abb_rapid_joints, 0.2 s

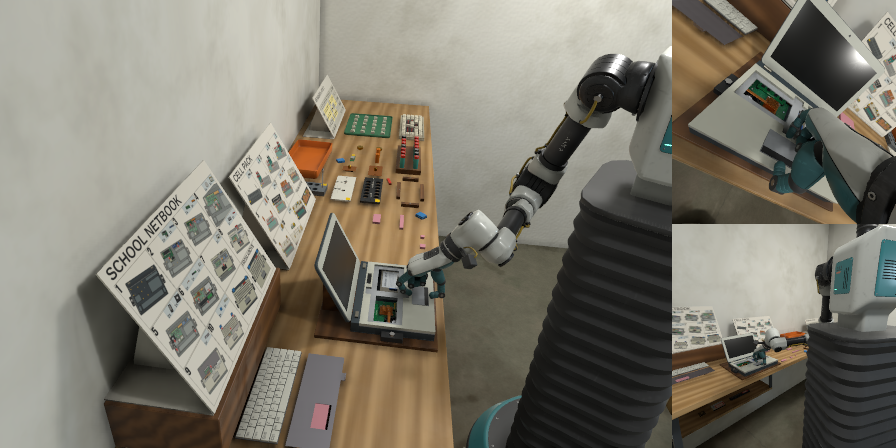R joints -19 20 107 -16 -73 74, 309 -407 34, 2 1 -100, 48 -88 0, 26, tips 16 19 107, 16 73 108, 6 45 63, -10 43 56, -22 42 51. Torso joints 450. Base. Camera 1245 13 810, -70 -51 -50, -61 80 3
MoveAbsJ [-19.3,19.8,107.5,-16.3,-73.1,73.7], vmax, fine, tool0;
g_MoveTo 25.5;
Set_thumb [16.4,18.5,106.8];
Set_index [16.4,73.4,107.7];
Set_middle [6.4,44.8,62.9];
Set_ring [-10.5,42.7,56.1];
Set_little [-22.1,41.5,51.0];
Set_torso [449.5];
Set_base [0.0,0.0,0.0];

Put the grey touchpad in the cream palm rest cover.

MoveAbsJ [-19.0,20.6,107.6,-15.5,-73.9,73.5], vmax, fine, tool0;
g_MoveTo 25.6;
Set_thumb [16.8,19.1,106.7];
Set_index [16.6,73.9,107.7];
Set_ring [-10.7,42.9,55.8];
Set_little [-21.5,41.7,51.6];
Set_base [0.1,0.0,0.0];
